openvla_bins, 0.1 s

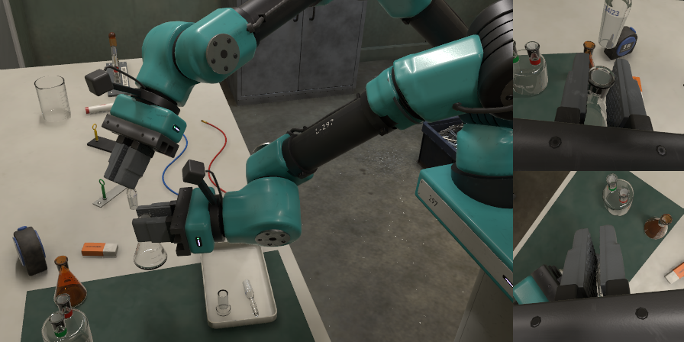R -183 7 739, -39 91 -12, -86 -32 40, 7. L -165 77 801, -99 8 9, 3 -58 82, 19. Camera 691, 2 -82 -58

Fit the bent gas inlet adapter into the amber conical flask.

116 127 135 127 133 131 0 138 126 133 128 128 128 0
